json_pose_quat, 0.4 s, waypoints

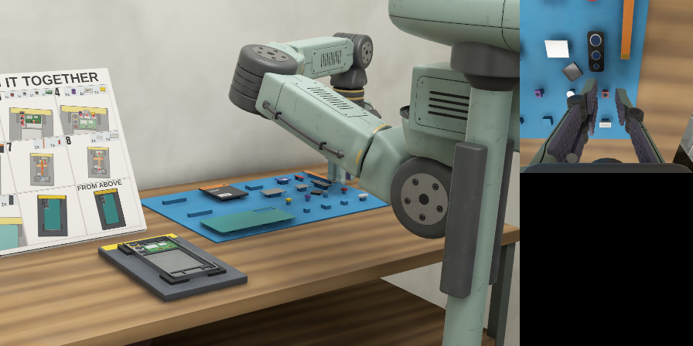R 671 -356 48, 0 0 -100, -15 -99 0, 23. Base. Camera -332 943 477, 67 -70 -26, -72 -70 3
{"arm": {"position": [0.671, -0.356, 0.048], "rotation": [0.000, 0.997, -0.077, 0.001], "gripper": 0.023}, "base": [0.000, 0.000, 0.000]}

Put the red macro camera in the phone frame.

{"arm": {"position": [0.670, -0.354, 0.030], "rotation": [0.000, 0.997, -0.073, 0.002]}}
